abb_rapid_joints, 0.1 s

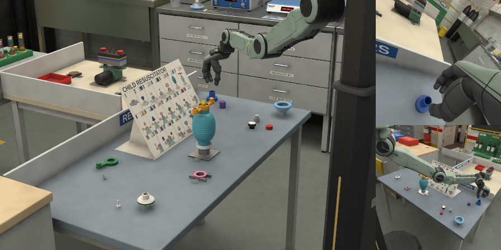R joints 22 52 36 8 -53 -14, 837 -264 99, -1 0 -100, 98 -20 -1, 38, tips 19 28 148, 30 84 150, 8 85 150, -13 48 80. Torso joints 619. Base. Camera -1031 1616 994, 68 -62 -39, -68 -73 -2
MoveAbsJ [22.2,52.2,36.3,7.9,-52.6,-13.5], vmax, fine, tool0;
g_MoveTo 37.6;
Set_thumb [19.3,27.7,148.3];
Set_index [30.5,84.2,150.0];
Set_middle [8.3,84.7,149.7];
Set_ring [-13.2,48.5,79.5];
Set_torso [619.2];
Set_base [0.0,0.0,0.0];

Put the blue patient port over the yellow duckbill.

MoveAbsJ [22.2,51.8,39.0,7.7,-54.8,-13.2], vmax, fine, tool0;
Set_thumb [19.4,27.5,148.4];
Set_index [30.5,84.3,150.1];
Set_middle [8.2,84.5,149.7];
Set_ring [-13.2,48.4,79.0];
Set_torso [592.8];
Set_base [0.1,0.0,0.0];
